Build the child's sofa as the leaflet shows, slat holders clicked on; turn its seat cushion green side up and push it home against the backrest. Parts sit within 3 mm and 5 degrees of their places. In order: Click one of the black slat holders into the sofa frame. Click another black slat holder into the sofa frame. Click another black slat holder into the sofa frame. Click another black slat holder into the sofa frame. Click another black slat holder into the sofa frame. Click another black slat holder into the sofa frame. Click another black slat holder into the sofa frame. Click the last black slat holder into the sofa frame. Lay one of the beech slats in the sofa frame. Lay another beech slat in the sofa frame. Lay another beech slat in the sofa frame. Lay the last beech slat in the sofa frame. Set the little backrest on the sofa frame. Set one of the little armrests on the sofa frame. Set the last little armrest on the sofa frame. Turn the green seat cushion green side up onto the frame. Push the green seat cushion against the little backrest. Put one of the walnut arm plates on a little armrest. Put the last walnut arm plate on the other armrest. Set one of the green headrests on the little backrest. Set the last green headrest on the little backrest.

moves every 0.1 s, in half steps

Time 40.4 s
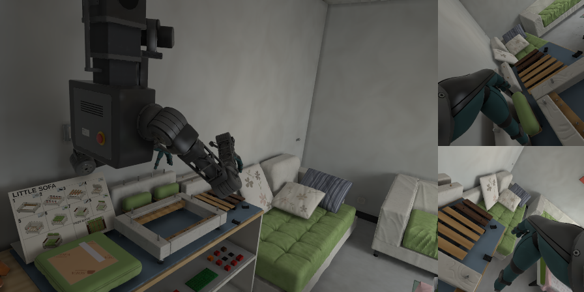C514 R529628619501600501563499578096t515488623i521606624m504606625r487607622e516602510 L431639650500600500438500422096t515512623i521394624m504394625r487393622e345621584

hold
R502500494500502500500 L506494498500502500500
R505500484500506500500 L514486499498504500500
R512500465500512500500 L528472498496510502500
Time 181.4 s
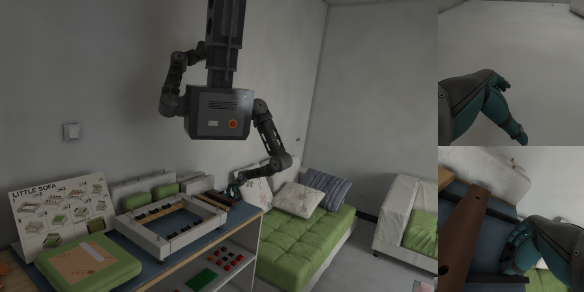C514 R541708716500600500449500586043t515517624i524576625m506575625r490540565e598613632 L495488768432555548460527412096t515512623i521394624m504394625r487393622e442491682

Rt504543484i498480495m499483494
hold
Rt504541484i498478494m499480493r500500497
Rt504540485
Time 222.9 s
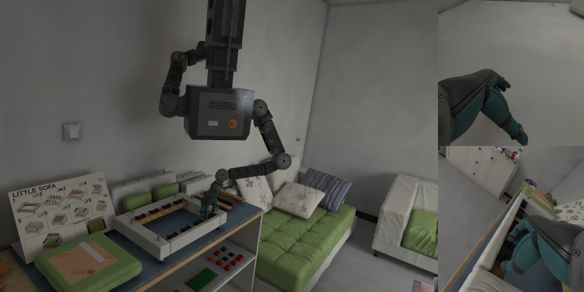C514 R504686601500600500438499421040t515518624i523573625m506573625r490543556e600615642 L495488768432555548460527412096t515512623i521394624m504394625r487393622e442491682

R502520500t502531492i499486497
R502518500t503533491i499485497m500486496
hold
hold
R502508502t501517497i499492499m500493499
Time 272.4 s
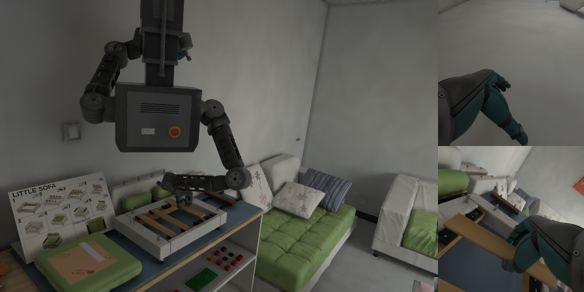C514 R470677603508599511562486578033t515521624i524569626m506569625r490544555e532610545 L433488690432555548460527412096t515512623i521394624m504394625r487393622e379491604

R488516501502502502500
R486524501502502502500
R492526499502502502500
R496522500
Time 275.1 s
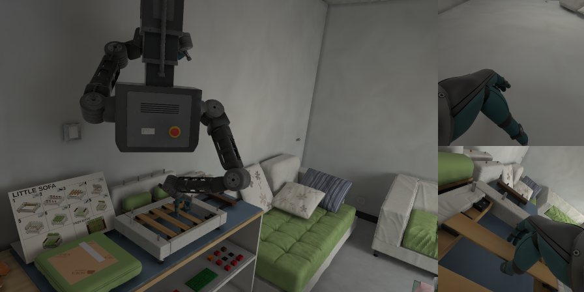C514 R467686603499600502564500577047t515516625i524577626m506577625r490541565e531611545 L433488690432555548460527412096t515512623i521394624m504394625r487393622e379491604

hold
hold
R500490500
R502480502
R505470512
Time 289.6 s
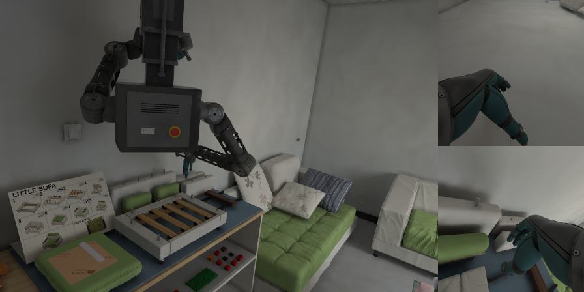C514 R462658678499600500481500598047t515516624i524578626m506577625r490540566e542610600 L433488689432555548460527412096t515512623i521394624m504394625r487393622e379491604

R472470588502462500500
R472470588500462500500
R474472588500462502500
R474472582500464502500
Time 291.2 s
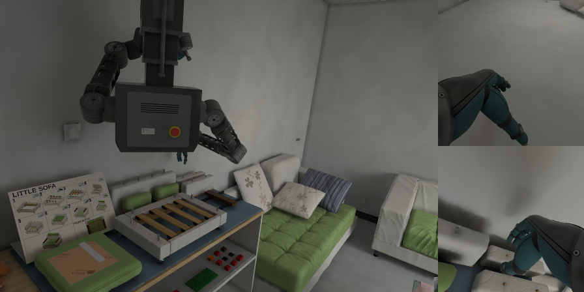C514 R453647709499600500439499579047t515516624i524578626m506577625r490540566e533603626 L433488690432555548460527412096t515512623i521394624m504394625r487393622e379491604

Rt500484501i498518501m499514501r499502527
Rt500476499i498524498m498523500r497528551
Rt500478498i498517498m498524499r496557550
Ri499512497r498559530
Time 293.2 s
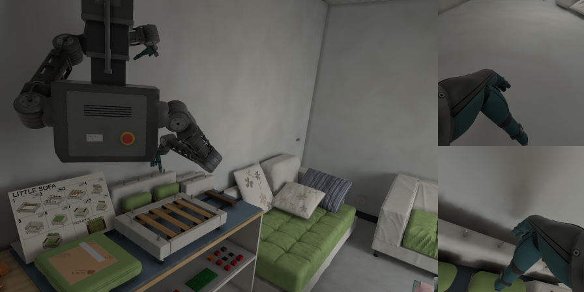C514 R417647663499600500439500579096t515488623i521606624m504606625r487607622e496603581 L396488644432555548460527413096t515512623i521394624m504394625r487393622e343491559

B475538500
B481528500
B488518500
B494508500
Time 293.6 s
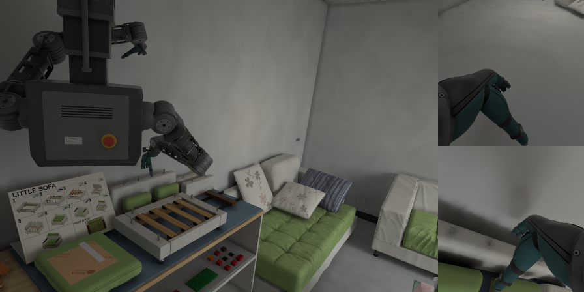C514 R407647651499600500439500579096t515488623i521606624m504606625r487607622e487603569 L387488632432555548460527413096t515512623i521394624m504394625r487393622e333491547

hold
hold
hold
hold
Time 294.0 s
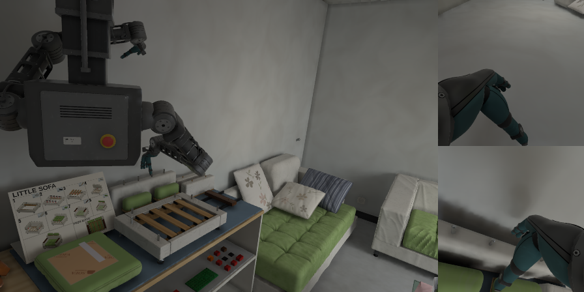C514 R407647651499600500439499579096t515488623i521606624m504606625r487607622e487603569 L387488632432555548460527413096t515512623i521394624m504394625r487393622e333491547

hold
hold
R493504512500490500500t500509501i500495501m500494500r500494500
R488508525500480500500i500488501m500488500r500488500
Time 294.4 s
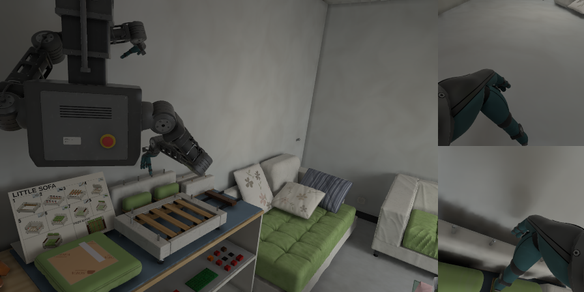C514 R407648652500600500437500578096t515490623i521604625m504605625r487606622e486603569 L387488632432555548460527413096t515512623i521394624m504394625r487393622e333491546

R481512541500470500500t500508501i500488501m500488500r500488500
R481516545500466500500t500506500i500495500m500495500r500495500
R484522535500472500500t500502500r500496500
R491526521500484500500t500510501i500497501m500498500
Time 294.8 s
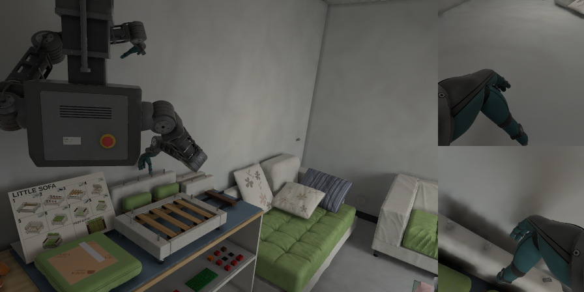C514 R403651660500600500423500563080t515500624i521594626m504595625r487595622e479601576 L387488632432555548460527413096t515512623i521394624m504394625r487393622e333491546

R495520508t500502500i500498500
R498508504500498500500t500509501i500496501
Rt500497500i500500499
hold
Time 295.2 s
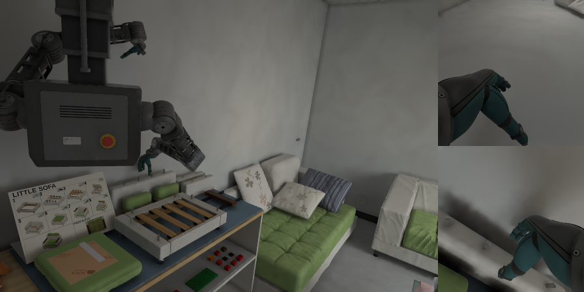C514 R402653661500600500421500561071t515506625i521591626m504593625r487593622e477601577 L387488632432555548460527413096t515512623i521394624m504394625r487393622e333491546

hold
Rt500498499
R502500500
hold
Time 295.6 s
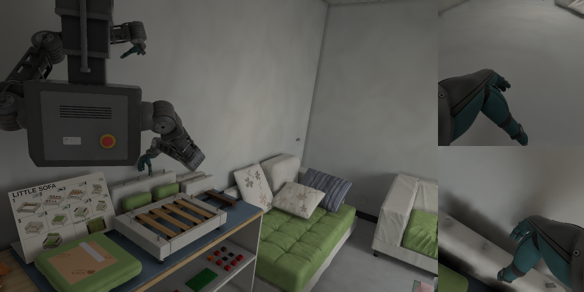C514 R402653661500600500421500561076t515501624i521592625m504593625r487593622e477601577 L387488632432555548460527413096t515512623i521394624m504394625r487393622e333491546

R502500500
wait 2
R504512500
R504526500
R504546500
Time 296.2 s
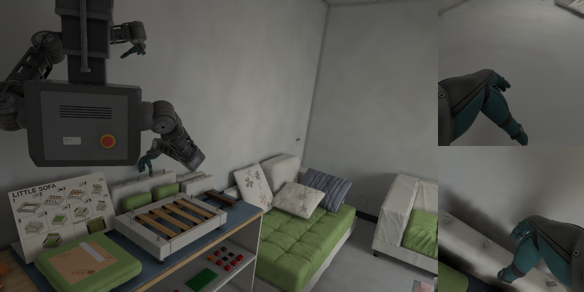C514 R403655661500600500421500561076t515501624i521592625m504593625r487593622e477601576 L387488632432555548460527413096t515512623i521394624m504394625r487393622e333491546

R502560500
R500566500
R500564500502502500500
R500546500
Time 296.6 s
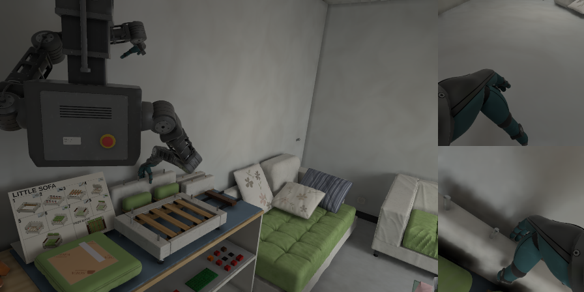C514 R403668661500600500421500561076t515501624i521592625m504593625r487593622e474604575 L387488632432555548460527413096t515512623i521394624m504394625r487393622e333491546

R500530498
R500514500
hold
R500500500
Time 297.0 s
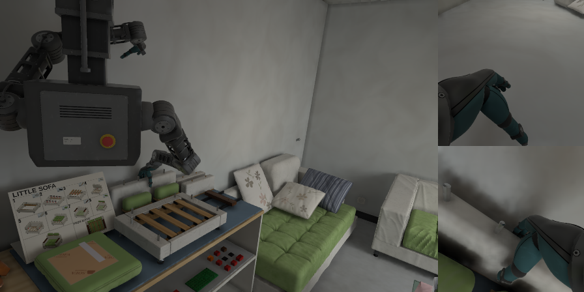C514 R403672661500600500421500562076t515501624i521592625m504593625r487593622e472605575 L387488632432555548460527413096t515512623i521394624m504394625r487393622e333491546

Rt500507500i500493500m500494500r500494500
Rt500513500i500487500m500488500r500488500
Rt500513500i500487500m500488500r500488500
Rt500505500i500494500m500490500r500490500
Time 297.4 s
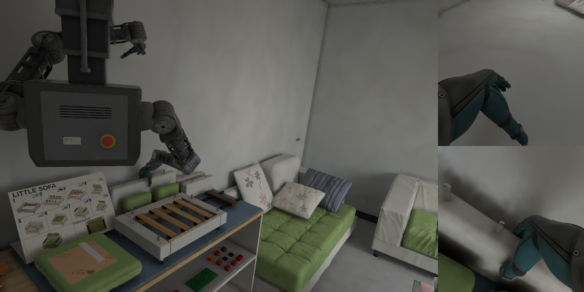C514 R403672661500600500421500562056t515511624i521582625m504583626r487583622e472605575 L387488632432555548460527413096t515512623i521394624m504394625r487393622e333491546

Rt500499500i500501500m500500499r500499500
Rt501515499i500492500m500497499r500498500
Rt502532494i500483498m500493498r501496499
Rt504542488i499475495m500486497r501493499
hold
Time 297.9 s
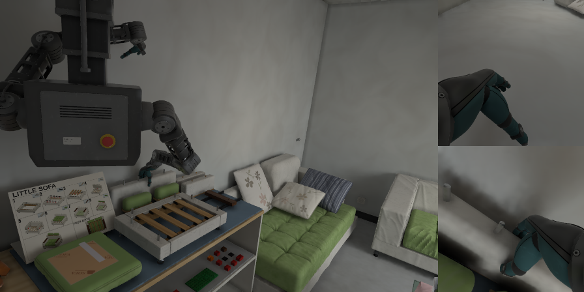C514 R403672661500600500421500562052t515514624i521581625m504582625r488582622e472605575 L387488632432555548460527413096t515512623i521394624m504394625r487393622e333491546

Ri499474494m500485497
Rt503537489i500476495m500486497
R500500500500500500500t502532492i500479497m500487498r500494499
Rt502527494i500482497m500490498
Rt501523496i500485498m500492499r500496500
R502494500t501518498i500488499m500493499
R502484500t501516498i500489499r500497500
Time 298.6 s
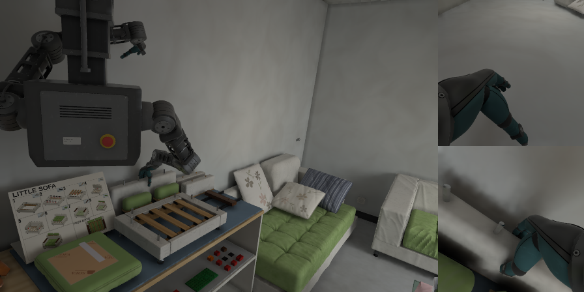C514 R403671661500600500421500561053t515513625i521580625m504581625r487581622e472605575 L387488632432555548460527413096t515512623i521394624m504394625r487393622e333491546

R500466500t501515498i500490499m500494499
R498442502t501518497i500489499
R497414508t500522496i500488498m501493498r500497500
R499392510t500526495i499485498m501492498r500496499
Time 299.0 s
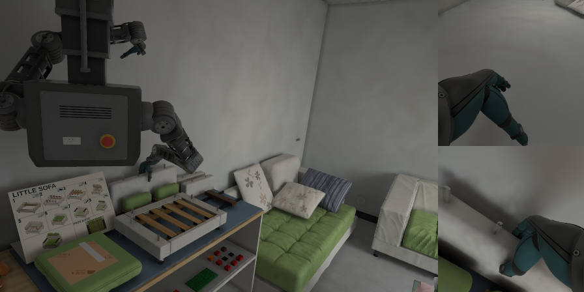C514 R403661661500600500421500562053t516512625i521580626m504580625r487580622e476603575 L387488632432555548460527413096t515512623i521394624m504394625r487393622e333491546

R500388506t500528494i499484497
R500388504m500491498
R500394504
R500394502
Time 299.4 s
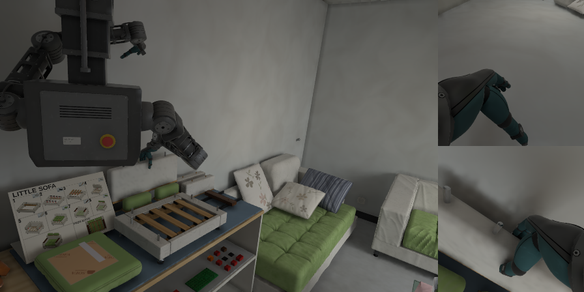C514 R403640661500600500421500562053t516513625i520580625m504580625r487580621e480599578 L387488632432555548460527413096t515512623i521394624m504394625r487393622e333491546

R500394504t500527495r501496500
R500394504
R500396504t499525495i500486498m500493498r501497500
R500394504t499523496i500487499
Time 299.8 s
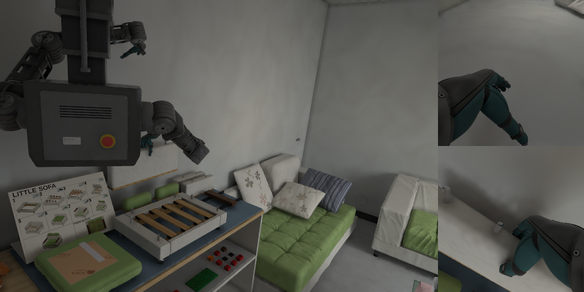C514 R403621661500600500421500562053t515513625i521580625m504580625r488580622e482593581 L387488632432555548460527413096t515512623i521394624m504394625r487393622e333491546

R500394504t499522496i500488498
R500394502
R500396498t499521496i500488498e500462524
R506400494m501493499e505464520
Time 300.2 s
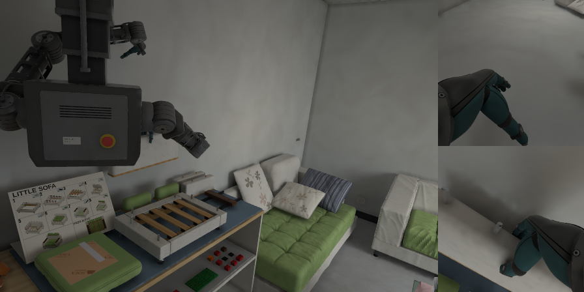C514 R404601660500600500421500562053t515512624i521580625m504580625r488580622e482587586 L387488632432555548460527413096t515512623i521394624m504394625r487393622e333491546

R513412481t500523496i500487498e515470511
R524428464t500525495i500486498
R536450442t501526495m500492498
R549470425
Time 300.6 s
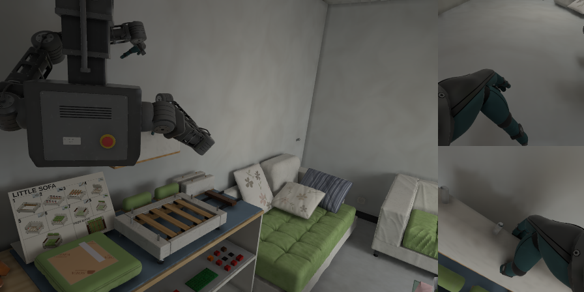C514 R408590653500600501421499562053t515513624i521580625m505581626r488581622e487583586 L387488632432555548460527413096t515512623i521394624m504394625r487393622e333491546

R554496415
R552518419
R545542429498502500500
R538564440
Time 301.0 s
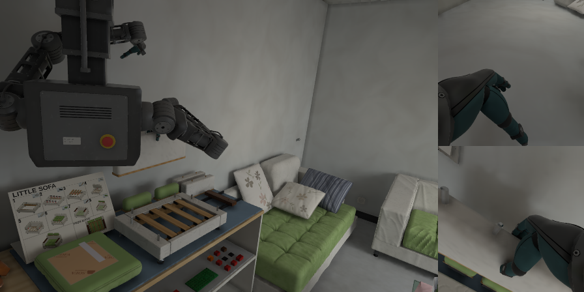C514 R418594637500600501421499562053t515513624i521580625m504580625r488581622e503582573 L387488632432555548460527413096t515512623i521394624m504394625r487393622e333491546

R531584450
R527596458
R524600464
R522600467
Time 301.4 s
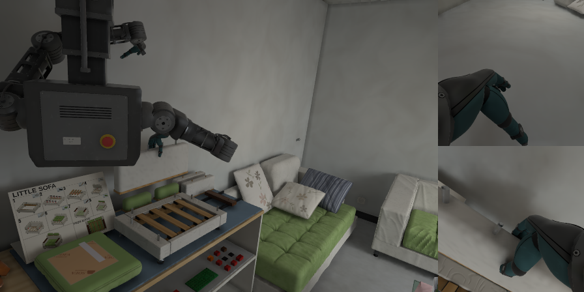C514 R424616627500600500422500562053t515513624i521580625m504580625r488581622e513582560 L387488632432555548460527413096t515512623i521394624m504394625r487393622e333491546

R518592473
R513578481
R509558489
R504536494
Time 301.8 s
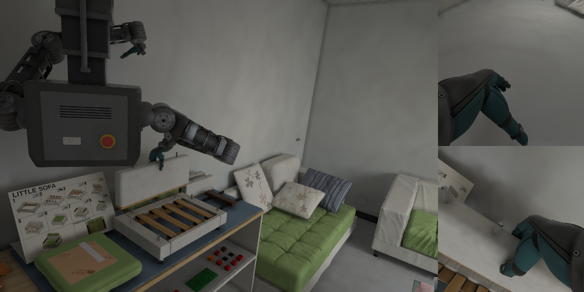C514 R427632623500600500422500562053t515513624i521580625m504580625r488581622e516583553 L387488632432555548460527413096t515512623i521394624m504394625r487393622e333491546

R502516498
hold
hold
R500492502
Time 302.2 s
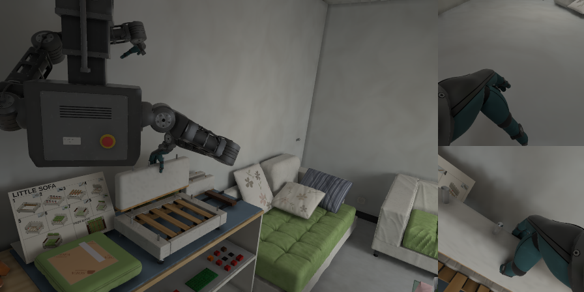C514 R427634623500600500422500562053t515513624i521580625m504580625r488581622e516583552 L387488632432555548460527413096t515512623i521394624m504394625r487393622e333491546

hold
hold
hold
hold
R500490504
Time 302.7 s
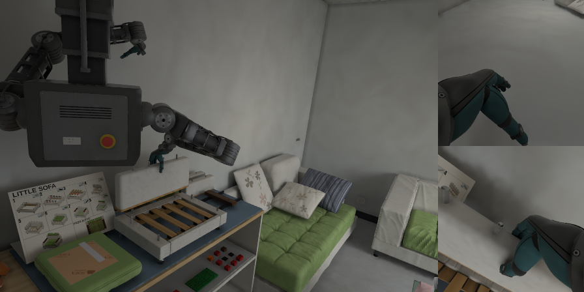C514 R427634623500600500422500562053t515513624i521580625m504580625r488581622e516583552 L387488632432555548460527413096t515512623i521394624m504394625r487393622e333491546

hold
hold
hold
R503500490498502502500
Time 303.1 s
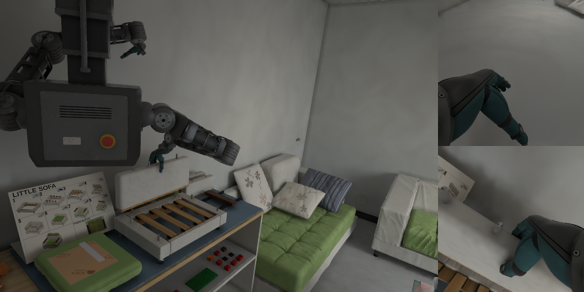C514 R427634623500600500422500562053t515513624i521580625m504580625r488581622e516583552 L387488632432555548460527413096t515512623i521394624m504394625r487393622e333491546

R505506482
R505512484
R502512494498500500500
R500518502
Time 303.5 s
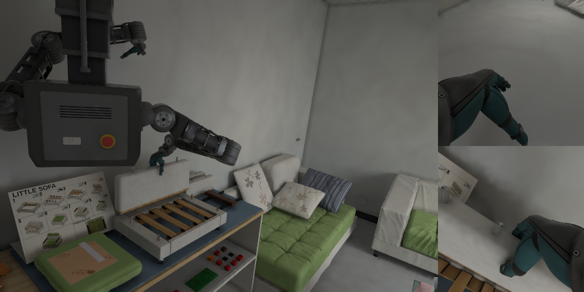C514 R427637620499600499422500563053t515513624i521580625m504580625r488581622e517583551 L387488632432555548460527413096t515512623i521394624m504394625r487393622e333491546

R500524502
R500530502
R500528502
R500520500
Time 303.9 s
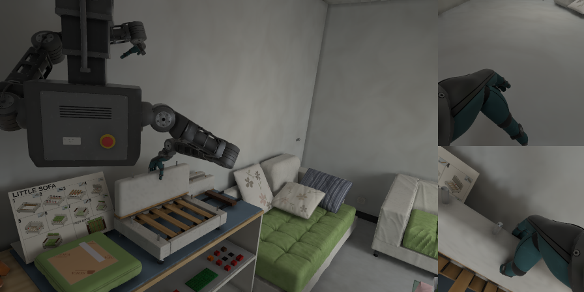C514 R427644621499600498422501563053t515513624i521580625m504580625r488581622e516586550 L387488632432555548460527413096t515512623i521394624m504394625r487393622e333491546

R502510502
R502502502
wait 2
R502502502500500500500t500513498i500493499m500496499r499498500
R500500502t500501500i500500501m500500501r500500501
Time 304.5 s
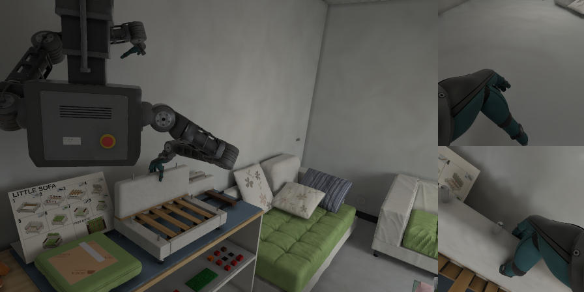C514 R427645621499600498422500562054t515511624i522580625m505580625r487580622e516587549 L387488632432555548460527413096t515512623i521394624m504394625r487393622e333491546

Rt500498500i500502500m500502500r500502500
Rt500497500i500505500m500505500r500505500
Rt500491499i500511499m500511499r500511499
R502500498t499489500i500511500m500510500r500511500
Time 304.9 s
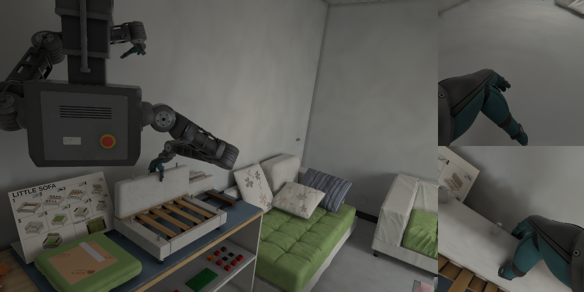C514 R427645621499600499422500563068t516505624i522587625m504588625r487588622e515587549 L387488632432555548460527413096t515512623i521394624m504394625r487393622e333491546

Rt499492500
Rt499498500r500503500
Rt500502500
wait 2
R500502498
hold
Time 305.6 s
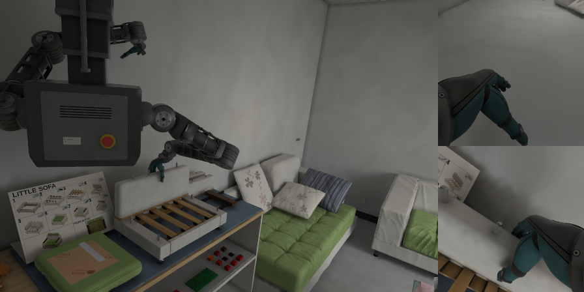C514 R427645621499600498422500563077t515501624i522593626m504592625r488593622e516587549 L387488632432555548460527413096t515512623i521394624m504394625r487393622e333491546

R500502498
hold
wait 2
R500490500
R500476500
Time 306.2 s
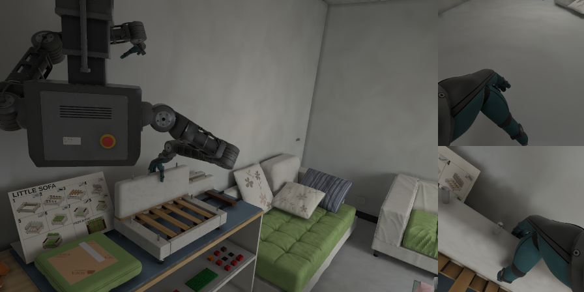C514 R427645620499600498422500563077t515501624i522593626m504592625r488593622e516586549 L387488632432555548460527413096t515512623i521394624m504394625r487393622e333491546

R500456500
R500440502
R498426506
R493422514t500501500i499501500r500498500
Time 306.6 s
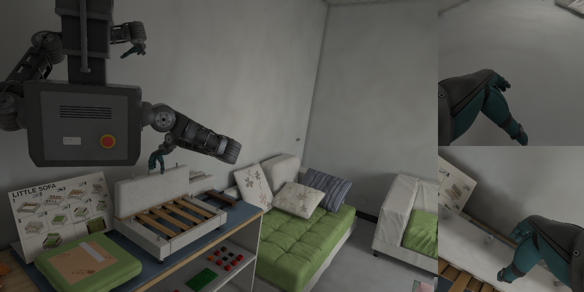C514 R427634621499600498422500563077t515501624i522593626m504592625r488593622e518581551 L387488632432555548460527413096t515512623i521394624m504394625r487393622e333491546

R484432529t500507501i499498500m500498500
R475448546t500502500
R461470568t500508500i500496500
R452486585t500498500i500499500
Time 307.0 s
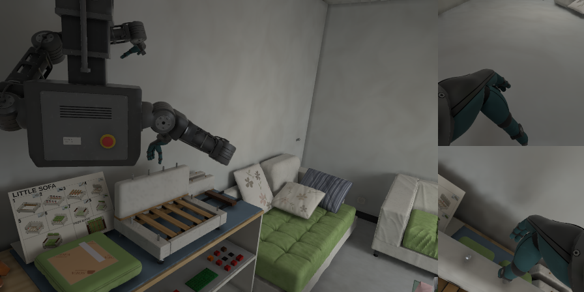C514 R422623631499600498422500563069t515507625i521590626m504590625r488591622e512585559 L387488632432555548460527413096t515512623i521394624m504394625r487393622e333491546

R446496595t500498500
R445498597
R452500587
R459500575
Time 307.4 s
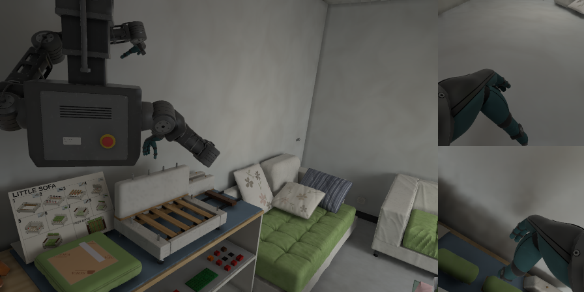C514 R411622650499600498422501563072t515504625i521590626m504590625r488591622e494593573 L387488632432555548460527413096t515512623i521394624m504394625r487393622e333491546

R470500556
R480500537
R491500517
R498502506
